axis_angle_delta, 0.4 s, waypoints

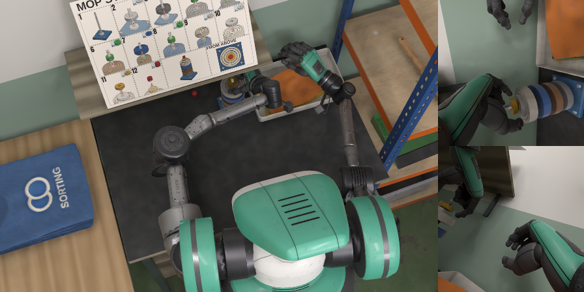R 710 -119 134, 62 71 -34, 27 21 94, 20, tips 15 29 124, 21 64 125, 4 65 125, -12 64 122, -28 67 109. L 629 52 164, 23 69 -68, -95 32 0, 34, tips 15 -13 125, 15 -80 125, 6 -44 74, -10 -40 66, -21 -39 59. Base. Camera -278 143 1709, 41 -1 -91, -12 -99 -4

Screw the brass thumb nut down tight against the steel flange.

right position: 0.0 0.0 0.0; thumb: 0.0 0.0 0.0; index: 0.0 0.0 0.0; middle: 0.0 -0.1 0.0; ring: 0.0 0.0 0.0; little: 0.0 0.0 0.0
left position: 0.1 0.0 0.0; rotation: -0.77 -0.11 0.63 0.1; gripper: 2.6; thumb: 0.0 -0.5 0.0; index: 0.0 0.5 0.0; middle: 0.0 0.0 0.0; ring: 0.0 -0.1 0.0; little: -0.1 0.0 0.0
base: 0.0 0.0 0.0
